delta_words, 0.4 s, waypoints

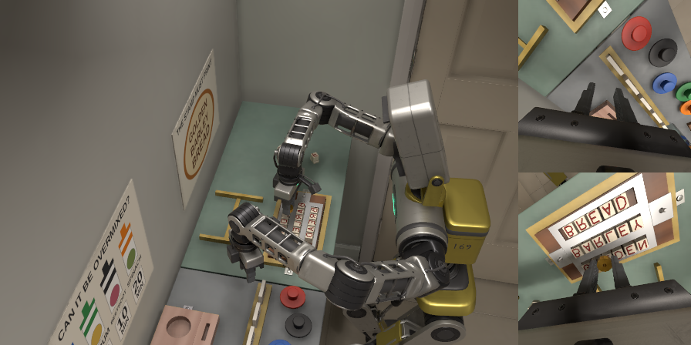R 66 1302 1138, 0 100 0, -42 0 -91, 25. L -49 1257 882, 0 100 0, 41 0 -91, 35. Base. Camera 1382, -1 71 70, 100 2 0

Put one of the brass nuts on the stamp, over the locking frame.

R right 10 down 3 near 104 ccw 7 close 25 L right 0 B500500500
